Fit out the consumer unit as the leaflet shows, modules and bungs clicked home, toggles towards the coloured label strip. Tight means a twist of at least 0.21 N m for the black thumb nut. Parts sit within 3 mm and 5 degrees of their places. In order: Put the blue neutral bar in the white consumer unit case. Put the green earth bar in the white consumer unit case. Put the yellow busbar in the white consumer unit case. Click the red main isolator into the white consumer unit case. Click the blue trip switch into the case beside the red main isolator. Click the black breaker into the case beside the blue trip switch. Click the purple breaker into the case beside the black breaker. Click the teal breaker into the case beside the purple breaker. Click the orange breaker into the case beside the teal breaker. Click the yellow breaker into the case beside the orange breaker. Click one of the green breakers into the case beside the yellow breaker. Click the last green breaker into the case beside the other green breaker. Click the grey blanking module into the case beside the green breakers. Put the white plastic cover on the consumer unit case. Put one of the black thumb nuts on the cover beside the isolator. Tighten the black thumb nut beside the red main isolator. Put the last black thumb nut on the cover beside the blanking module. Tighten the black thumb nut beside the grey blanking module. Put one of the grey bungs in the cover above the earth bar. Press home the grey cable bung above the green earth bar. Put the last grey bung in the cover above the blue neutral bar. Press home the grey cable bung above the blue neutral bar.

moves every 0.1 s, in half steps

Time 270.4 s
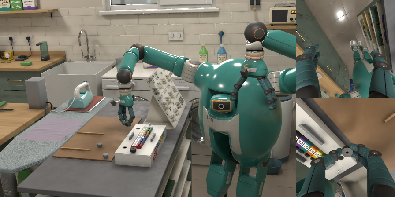C518 R470664675499600500439500580017t500485645i512517646m488520646e484590747 L583602548499600500428500570126t500575645i512426647m488426647e651576557

R606484541501504498500
R601484538
R585488533501502498500
R566494526
R540506515
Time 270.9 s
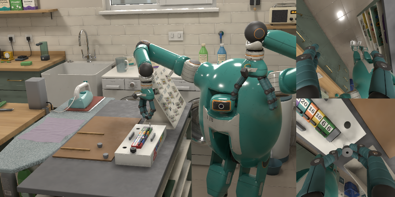C518 R494661684499600500441500581017t500485645i512517646m488520646e492589758 L583602548499600500428500570126t500575645i512426647m488426647e651576557

R517514506
R505512503
R502504501499500497500
R500500500
hold
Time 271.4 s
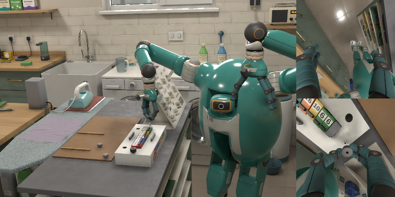C518 R497663685501600500441500581017t500485645i512517646m488520646e493589759 L583602548499600500428500570126t500575645i512426647m488426647e651576557

hold
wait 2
R499502497
R497504493501500503500
R495506492502500504500
R495506492
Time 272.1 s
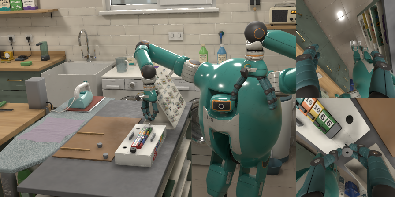C518 R496663684499600501441499581017t500485645i512517646m488520646e491589757 L583602548499600500428500570126t500575645i512426647m488426647e651576557

R495506492503500502500
R495508492
R495508492
R498510496
R499510497
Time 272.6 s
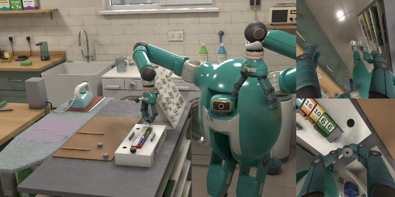C518 R495666682498600502441497581017t500485645i512517646m488520646e489590754 L583602548499600500428500570126t500575645i512426647m488426647e651576557

R500510500
R500510500
R500510500
R500510500
R500510500
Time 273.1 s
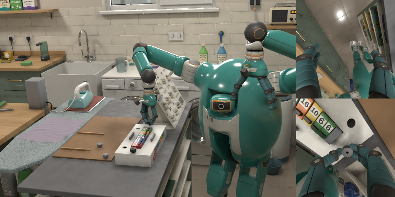C518 R495668682498600502441497581017t500485645i512517646m488520646e488590753 L583602548499600500428500570126t500575645i512426647m488426647e651576557

R500508500
R500500500
Rt500512495m500487496
hold
hold
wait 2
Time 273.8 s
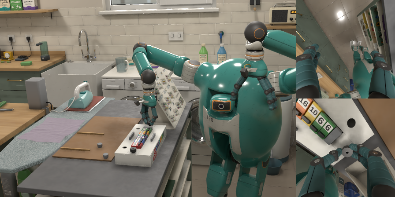C518 R495669682498600502441497581017t500484645i512517646m488520646e488590753 L583602548499600500428500570126t500575645i512426647m488426647e651576557

R498500503498498499500i500490496m500489496
R496500507497486498500t500505498i500496498m500495498
R497500505497446498500t500500499i500501500m500501500
R500500504498406499500t500499500i500503501m500503501
R498502503500388500500t500499500i500504501m500505501
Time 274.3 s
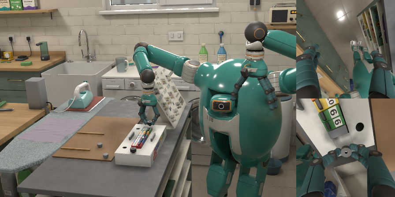C518 R494669683499600500411500545022t500480646i512518646m488521646e489590755 L583602548499600500428500570126t500575645i512426647m488426647e651576557

R500502504500384500500t500498499i500505500m500505500
R500502504500382500500t500495499i500505500
R498500503500382500500t500495499i500504500m500501500
R499500502500384500500
R500500500500384500500i500502500
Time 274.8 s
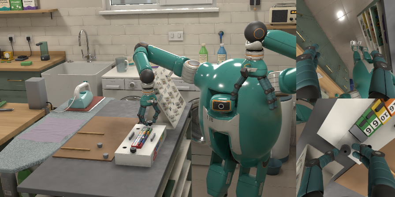C518 R494669684500600500418500442032t500474645i512523646m488524646e490591756 L583602548499600500428500570126t500575645i512426647m488426647e651576557

R500500500500384500500t500500501
R499500502499384502500
R499502502499382502500
R498502499500382500500
R498500499500384500500
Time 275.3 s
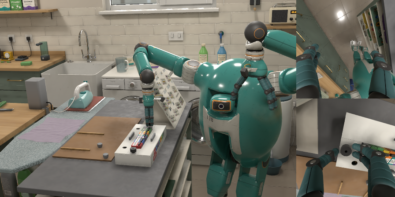C518 R494669684499600500513500401033t500475646i512524646m488524646e490591756 L583602548499600500428500570126t500575645i512426647m488426647e651576557

R498500499500384500500
R500500500500384500500
R498500499500384500500
R498500499500384500500e501494498
R498500499500384500500
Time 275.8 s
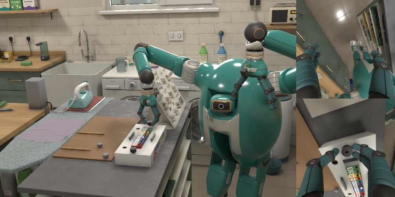C518 R494669684500600500594500465033t500475646i512524646m488524646e490591756 L583602548499600500428500570126t500575645i512426647m488426647e651576557

R499500497499384502500
R500502500500384500500
R501500498500382500500
R501500498500384500500
R501502498499384502500
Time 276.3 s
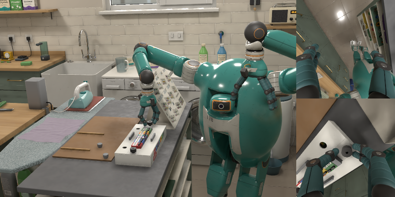C518 R494669683500600501582500558033t500475646i512524646m488524646e489591755 L583602548499600500428500570126t500575645i512426647m488426647e651576557

R500500500499384502500
R502500501500384500500
R502500501500392500500
R501500498500430500500
hold
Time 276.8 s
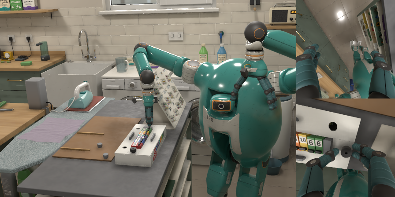C518 R494669683499600500500500600033t500475646i512524646m488524646e489591755 L583602548499600500428500570126t500575645i512426647m488426647e651576557

hold
hold
R499500502500502500500t500506499i500492500m500492500
R501500503500504500500i500490500m500490500
R502500501500510500500t500506500i500496500m500495500
R500500500500522500500t500505500i500495500m500500499
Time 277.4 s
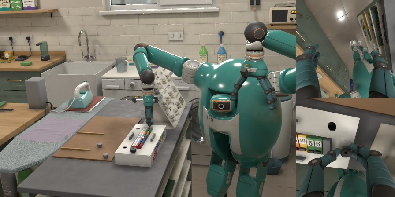C518 R494669683499600500506500600021t500480646i512517646m488519647e489591755 L583602548499600500428500570126t500575645i512426647m488426647e651576557

R498500499500558500500t500503499i500498499m500497499
R497500501500592500500t500508497i500493498m500491498
R499500502500608500500t500513494i500490496m500487496
R499500502500612500500t500515494i500488496m500486495
R497500501500612500500t500517493i500488495m500485494
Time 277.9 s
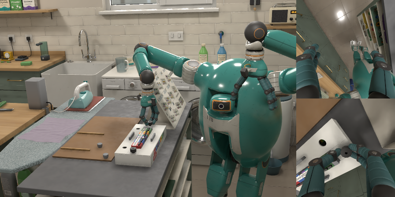C518 R494670684500600500581500559017t500482645i512515646m488517646e489591755 L583602548499600500428500570126t500575645i512426647m488426647e651576557

R497500501500612500500t500518492i500486495m500484494
R497500501500612500500t500520491i500485494m500482493
R497500501500612500500
R498500499500612500500
R498500499500612500500t500519491
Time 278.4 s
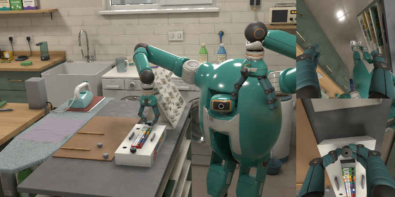C518 R494670684500600500595500470016t500483645i512515646m488517646e490592756 L583602548499600500428500570126t500575645i512426647m488426647e651576557

R497500501500612500500
R497500501500612500500
R498500499500612500500
R496500500500612500500
R496500500500610500500
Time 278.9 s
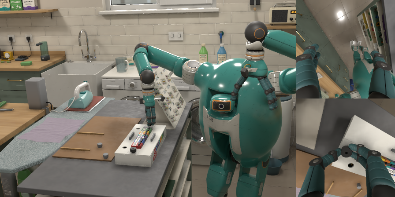C518 R495670684500600500513500401016t500483644i512515646m488517646e490592756 L583602548499600500428500570126t500575645i512426647m488426647e651576557

R496500500502612501500
R496500500502612501500
R496500500500612500500
R496500500500612500500
R496500502501612498500e503494499
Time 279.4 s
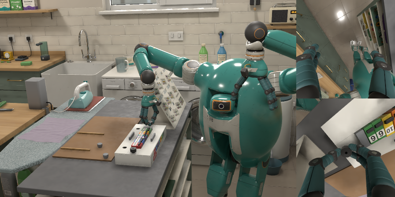C518 R495670684500600500428500430016t500482645i512515646m488516646e490592756 L583602548499600500428500570126t500575645i512426647m488426647e651576557

R496500502503612499500
R496500502502612501500
R496500502500612500500
R496500502501612498500
R496500502501612498500
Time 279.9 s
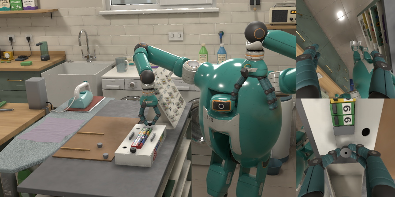C518 R495670683500600500407500536016t500482645i512514646m488516646e489592755 L583602548499600500428500570126t500575645i512426647m488426647e651576557

R499500502503612499500
R499500502502612501500
R499500502500604500500
R499500502500566500500
hold
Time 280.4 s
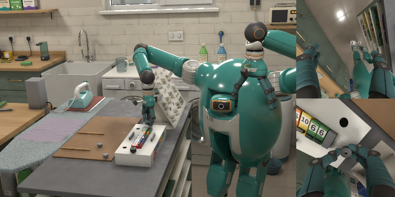C518 R494670683499600500462500592016t500482645i512514646m488516646e489592755 L583602548499600500428500570126t500575645i512426647m488426647e651576557

R499500502500504500500
hold
Rt500516493i500490496m500488495
R500500500500496500500t500506498i500496499m500496499
R500500500500484500500t500499500i500501500m500501500
R500500500500448500500t500498500i500502500m500502500
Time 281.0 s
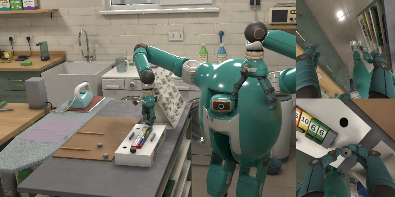C518 R494670683499600500460500592018t500481645i512515646m488517646e489592755 L583602548499600500428500570126t500575645i512426647m488426647e651576557

R502500501500410500500t500497500i500503500m500503500
R502500501500392500500t500496500i500504500m500504500
R501500503500388500500t500495500i500507500m500506500
R501500503500388500500t500495500
R500500500498388499500t500499500
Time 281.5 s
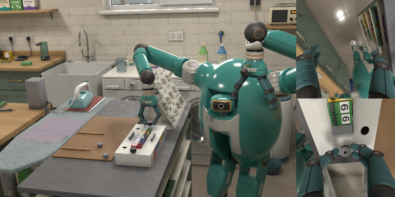C518 R494670684500600500402499519031t500474645i512522646m488523646e489592756 L583602548499600500428500570126t500575645i512426647m488426647e651576557

R500500500498388499500
R499500502499388502500e504492500
R499500502499388502500i500501500
R500498500500388500500
R499502502500388500500
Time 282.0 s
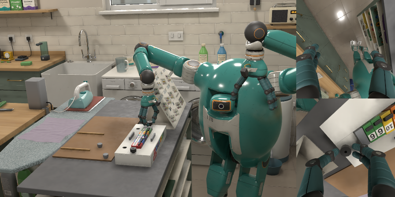C518 R494670684500600500434500425032t500475645i512524646m488524646e490591756 L583602548499600500428500570126t500575645i512426647m488426647e651576557

R497500501500388500500
R499500502500388500500
R500500500500388500500
R498500499500388500500
R498500499499388502500
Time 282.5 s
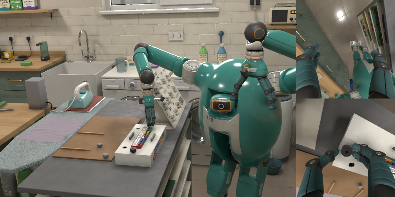C518 R494670684500600500531500405032t500475645i512524646m488524646e490592756 L583602548499600500428500570126t500575645i512426647m488426647e651576557

R498500499499388502500
R500500500500388500500
R499500497500388500500
R499500497500388500500
R500500500500388500500
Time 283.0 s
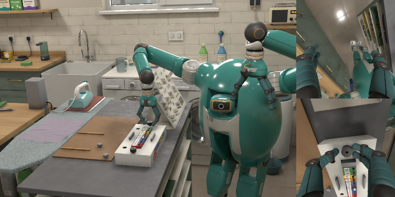C518 R494670684500600500598500479032t500475645i512524646m488524646e489592756 L583602548499600500428500570126t500575645i512426647m488426647e651576557

R500500500500388500500
R499500497499388502500
R501500498500388500500
R501500498500388500500
R500500500498388499500e504492498
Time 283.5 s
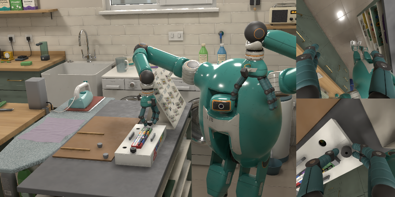C518 R494670683500600500568500574032t500475645i512524646m488524646e489592755 L583602548499600500428500570126t500575645i512426647m488426647e651576557

R500500500498388499500
R501498498499396502500
R502502501500434500500
R500500500500474500500
hold
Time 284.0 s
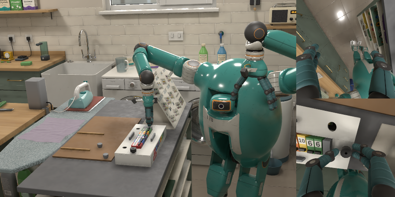C518 R494670683500600500503500600032t500475645i512524646m488524646e489591755 L583602548499600500428500570126t500575645i512426647m488426647e651576557

hold
R502500501500504500500t500503500i500497500m500496500
R502500501500506500500t500507500i500493500m500493500
R500500500500510500500t500505499i500496499m500496499
R500500500500522500500t500502500i500499500m500498500
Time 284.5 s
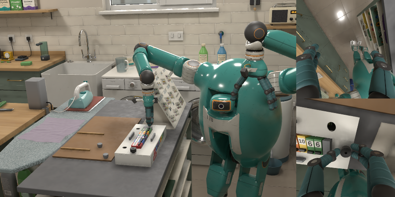C518 R494670683500600500507500600023t500479645i512520646m488520646e489591755 L583602548499600500428500570126t500575645i512426647m488426647e651576557

R500500500500560500500t500499500i500496500m500496500
R499500502500598500500i500497501
R497500501500616500500
R497500501500620500500t500501500i500501500m500499500
R498500499501620498500t500510497i500494498m500492497
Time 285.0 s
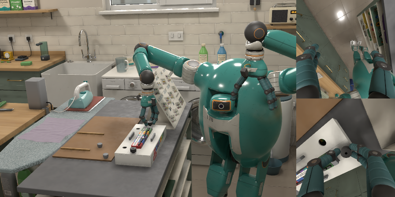C518 R494670684500600500572500570023t500478645i512517647m488519647e490591756 L583602548499600500428500570126t500575645i512426647m488426647e651576557

R498500499501620498500t500518493i500487495m500484494
R500500500500620500500t500521490i500484493m500481492
R500500500500620500500t500517493i500486495m500483494
R500500500500620500500t500518492i500485494m500482493
R498498499500620500500
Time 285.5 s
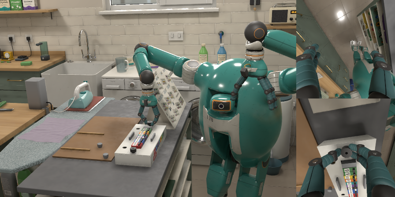C518 R494670684500600500594500466017t500483644i512515646m488517646e490592756 L583602548499600500428500570126t500575645i512426647m488426647e651576557

R498498499500620500500
R497500501501620498500
R497500501501620498500
R497498501502622501500
R497500501502622501500
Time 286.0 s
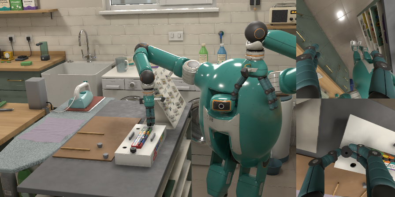C518 R495670684500600500500500400016t500483644i512515646m488517646e490592756 L584602548499600500428500570126t500575645i512426647m488426647e651576557

R496500500502620501500
R496500500500620500500
R496500502500620500500
R496500502501620498500e504492498
R496500502503620499500
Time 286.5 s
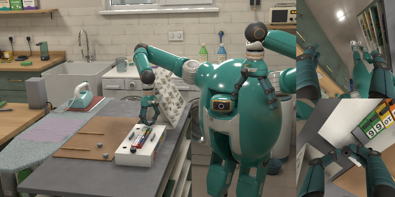C518 R495670683500600500411500455016t500482644i512515645m488517646e490592756 L583602548499600500428500570126t500575645i512426647m488426647e651576557

R496500502503624499500
R496500502500622500500
R498500503500620500500
R498500503503620499500
R498500503503620499500
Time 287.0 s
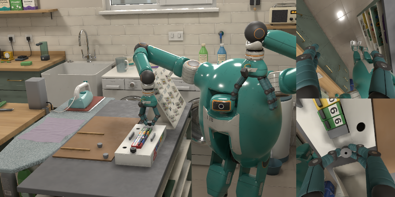C518 R494670683500600500421500561016t500482644i512514645m488516646e489591755 L583602548499600500428500570126t500575645i512426647m488426647e651576557

R499500502501612498500
R499500502500572500500
hold
hold
hold
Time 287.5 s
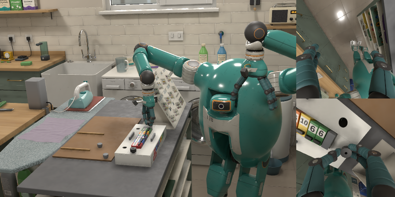C518 R494670683500600500463500593016t500482644i512514645m488516646e489592755 L583602548499600500428500570126t500575645i512426647m488426647e651576557

R501500503500496500500t500510496i500493497m500492497
R501500503500486500500t500499500i500499500m500499500
R501500503500448500500t500499500i500502500m500502500
R502500501500410500500t500498500i500503500m500503500
R502500501500392500500t500498500i500504500m500504500
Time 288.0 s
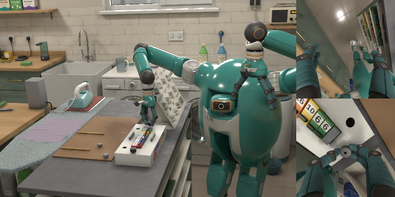C518 R494670683500600500432500574021t500479645i512516646m488518646e489592755 L583602548499600500428500570126t500575645i512426647m488426647e651576557

R502500501500388500500t500497500i500504500m500504500
R501500503500388500500
R499500502500388500500
R500500500497388501500t500501500i500503500m500502500
R500500500498388499500t500500501m500502500
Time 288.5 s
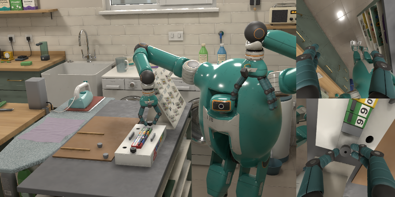C518 R494670684500600500401500489028t500476645i512520646m488522646e490592756 L583602548499600500428500570126t500575645i512426647m488426647e651576557

R499500502500388500500t500499500i500503500m500502500
R499500502499388502500i500502500
R499500502499388502500t500499500i500502501m500501500
R500500500500388500500
R498500499500388500500
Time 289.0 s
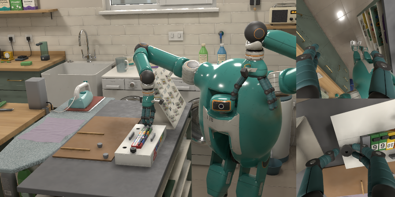C518 R494670684500600500469500405032t500475645i512524646m488524646e490592756 L583602548499600500428500570126t500575645i512426647m488426647e651576557

R498500499500386500500
R497500501500386500500e502492497
R498500499499388502500
R498498499497386501500
R500500500500386500500
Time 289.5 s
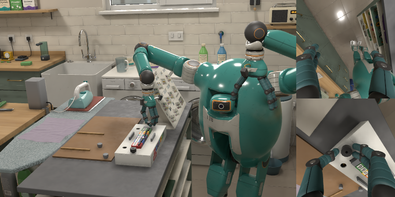C518 R494670684500600500567500425032t500475645i512524647m488524646e490591756 L583602548499600500428500570126t500575645i512426647m488426647e651576557

R498500499500388500500
R500500500500388500500
R500500500499388502500
R501500498499388502500
R501500498500388500500
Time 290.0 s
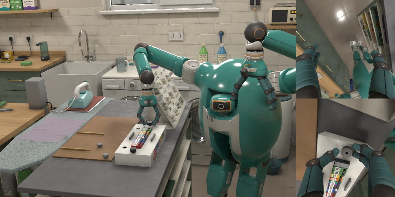C518 R494670684500600500598500520032t500475645i512524647m488524646e490591756 L583602548499600500428500570126t500575645i512426647m488426647e651576557

R499500497500388500500
R499500497499388502500
R500500500499388502500
R502500501500388500500
R503500499500394500500
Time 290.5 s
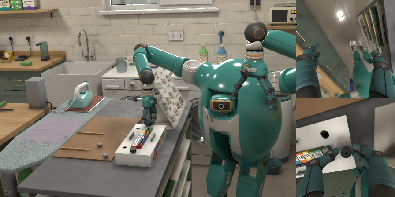C518 R494670684500600500532500595032t500475645i512524647m488524646e489592755 L583602548499600500428500570126t500575645i512426647m488426647e651576557

R501500498500434500500
R500500500500476500500
hold
hold
R500500500500502500500t500504500i500496500m500496500
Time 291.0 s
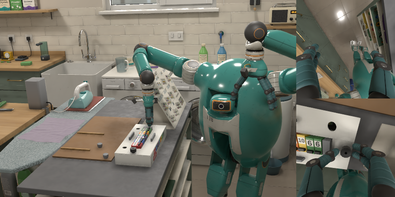C518 R494670683500600500503500600032t500475645i512524647m488524646e489592755 L583602548499600500428500570126t500575645i512426647m488426647e651576557

R500500500500506500500t500509500i500495500m500490500
R500500500500512500500t500504500i500495500m500495500
R500500500500522500500t500504500i500495500m500495500
R499500502500560500500t500499500i500495500m500500499
R499500502500598500500t500501500i500499500m500499500
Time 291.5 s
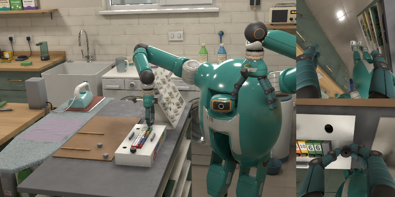C518 R494670683500600500527500596021t500480646i512518647m488519647e489592755 L583602548499600500428500570126t500575645i512426647m488426647e651576557

R499500502500616500500t500509497i500495498m500494498
R499500502501618498500t500518493i500490496m500487496
R500500500501620498500t500524489i500484493m500481493
R500500500500620500500
R500500500500620500500i500485494m500480492
